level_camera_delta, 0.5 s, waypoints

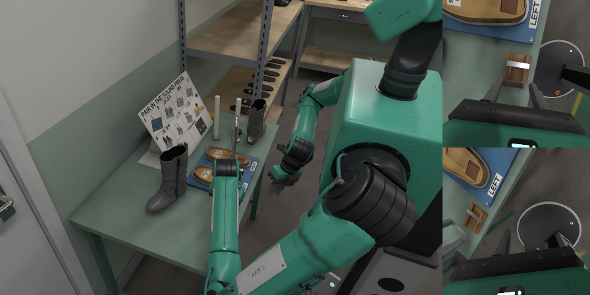R 231 829 774, -27 96 -4, 87 27 41, 26. L 55 839 705, 6 99 14, 93 0 -37, 59. Base. Camera 906, 3 63 78, 100 -4 0

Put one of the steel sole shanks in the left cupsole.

R500500500 L475480649500499500490 B500500500
